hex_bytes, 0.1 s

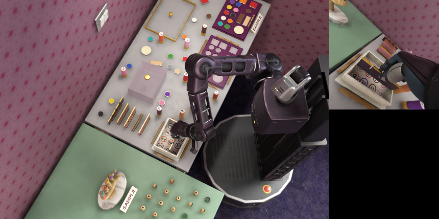R 77 1726 531, -8 100 1, -89 -8 45, 0, tips 13 34 104, 21 44 105, 5 44 105, -8 34 48, -18 34 44. Base. Camera 1801, 1 94 35, 100 -2 0

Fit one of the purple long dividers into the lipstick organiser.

800803808800800800FFF800800800800800800800800800800800800800800800800800800
